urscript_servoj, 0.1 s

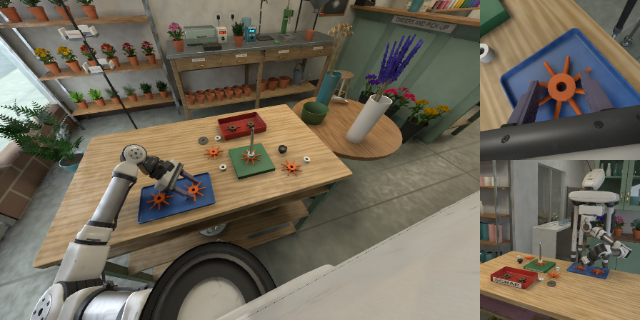R joints -74 65 81 108 66 100 78, 613 25 28, -33 -62 -71, -88 47 1, 55. Torso joints 630. Base. Camera 243 -28 560, 62 -24 -75, -36 -93 0
servoj([-1.2875, 1.1414, 1.4172, 1.8817, 1.1477, 1.7436, 1.3630])
rq_move(128)
set_torso([0.630])
set_base([0.000, 0.000, 0.0000])

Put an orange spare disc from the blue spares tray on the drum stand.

rq_move(221)
